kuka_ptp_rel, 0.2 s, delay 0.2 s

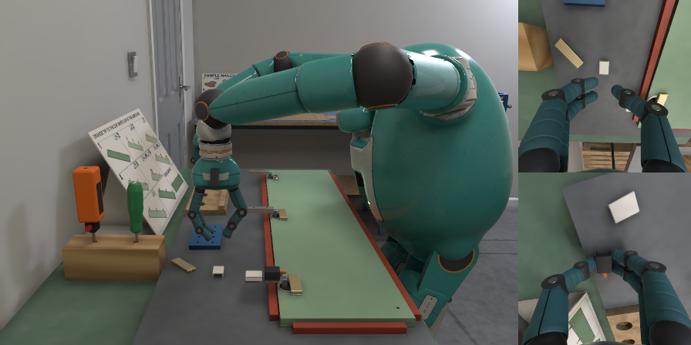R joints 93 58 -107 62 -67 63 26, 572 -369 36, -1 0 -100, -98 18 1, 19, tips 0 -19 146, 12 17 147, -12 17 147. L joints 87 76 -83 96 -83 76 -142, 484 331 116, -1 0 -100, -100 1 1, 18, tips 0 18 146, 12 -17 146, -12 -17 146. Torso joints 473. Base. Camera 421 1135 461, -2 -96 -27, -100 2 1

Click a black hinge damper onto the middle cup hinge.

R: GRIP(0.5)
R: SET_thumb({thumb_x 0.0, thumb_y 7.7, thumb_z -6.0})
R: SET_index({index_x 0.0, index_y -6.9, index_z -3.7})
R: SET_middle({middle_x 0.0, middle_y -6.5, middle_z -3.7})
L: GRIP(18.9)
